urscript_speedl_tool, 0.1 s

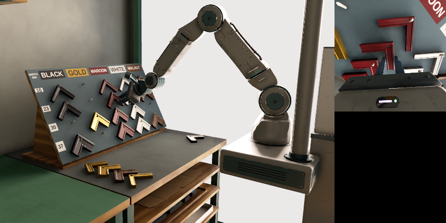R -218 249 1464, -75 47 48, 10 -63 77, 22. Camera 449, 0 20 98, 100 -1 0

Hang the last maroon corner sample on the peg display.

speedl(in_tool([-0.002, -0.002, 0.037, 0.00, 0.00, 0.00]), a=5)
rq_move(255)
